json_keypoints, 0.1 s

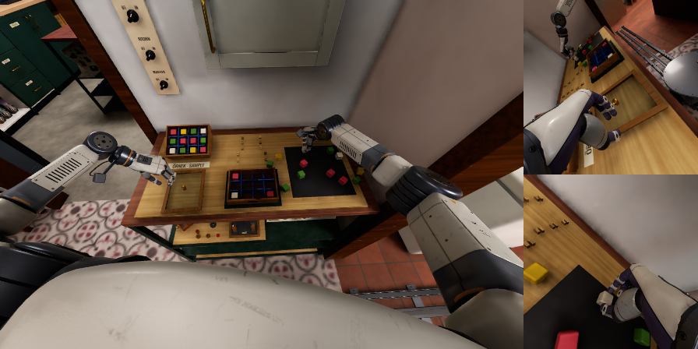R 737 -72 47, 0 0 -100, 93 36 0, 12, tips 15 28 125, 15 65 126, 6 44 74, -10 40 66, -22 39 59. L 412 459 70, 0 0 -100, -32 95 0, 25, tips 14 -27 124, 24 -67 125, 7 -67 126, -10 -40 66, -21 -39 60. Base. Camera 121 14 643, 57 11 -81, 20 -98 0
{"right": {"points": [736.5, -72.7, 167.0, 721.7, -78.3, 47.0, 751.4, -66.7, 47.0], "thumb": [15.2, 27.5, 125.1], "index": [15.0, 65.0, 126.3], "middle": [6.2, 43.8, 73.9], "ring": [-9.7, 40.0, 66.0], "little": [-21.7, 39.2, 59.4]}, "left": {"points": [411.5, 459.2, 189.6, 404.7, 480.8, 69.6, 419.1, 437.8, 69.6], "thumb": [14.5, -26.7, 124.3], "index": [23.7, -67.1, 125.4], "middle": [6.8, -67.0, 125.6], "ring": [-9.7, -39.9, 66.3], "little": [-21.2, -38.8, 59.8]}, "base": [0.0, 0.0, 0.000]}

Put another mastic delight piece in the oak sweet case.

{"right": {"points": [736.6, -72.7, 168.9, 727.2, -76.1, 48.9, 745.9, -68.9, 48.9], "thumb": [15.3, 33.6, 123.1], "index": [16.2, 58.6, 124.4], "middle": [6.2, 43.8, 70.9], "ring": [-9.7, 40.0, 63.1], "little": [-20.7, 39.2, 57.4]}, "left": {"points": [411.6, 459.2, 189.6, 404.7, 480.9, 69.6, 419.2, 437.6, 69.6], "thumb": [14.6, -26.5, 124.3], "index": [23.7, -67.7, 125.4], "middle": [6.8, -67.1, 125.6], "ring": [-9.8, -39.9, 65.6], "little": [-21.0, -38.7, 59.8]}}
